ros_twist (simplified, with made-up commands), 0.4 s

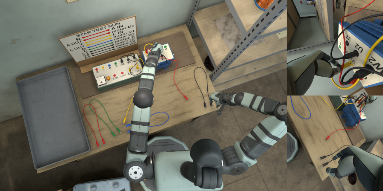R 382 -257 971, -29 -16 -94, 80 49 -33, 17, tips 12 19 104, 13 60 105, 6 36 62, -8 34 55. L 738 76 1019, 64 36 -68, -49 87 -1, 0, tips 13 -33 104, 17 -45 106, 6 -36 60, -8 -34 53. Base. Camera 142 170 2268, 24 -1 -97, -6 -100 0

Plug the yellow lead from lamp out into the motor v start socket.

right_twist: {linear: {x: 0.000, y: 0.000, z: 0.000}, angular: {x: 0.00, y: 0.00, z: 0.00}}
right_gripper: {position: 0.016}
right_thumb: {thumb_x: 0.000, thumb_y: 0.000, thumb_z: 0.000}
right_index: {index_x: 0.000, index_y: 0.000, index_z: 0.000}
right_middle: {middle_x: 0.000, middle_y: 0.000, middle_z: 0.000}
right_ring: {ring_x: 0.000, ring_y: 0.000, ring_z: 0.000}
left_twist: {linear: {x: 0.000, y: 0.000, z: 0.000}, angular: {x: 0.00, y: 0.00, z: 0.00}}
left_gripper: {position: 0.000}
left_thumb: {thumb_x: -0.003, thumb_y: 0.018, thumb_z: 0.007}
left_index: {index_x: -0.003, index_y: -0.018, index_z: 0.008}
left_middle: {middle_x: 0.000, middle_y: 0.000, middle_z: -0.006}
left_ring: {ring_x: 0.000, ring_y: 0.000, ring_z: -0.004}
cmd_vel: {linear: {x: 0.000, y: 0.000}, angular: {z: 0.000}}
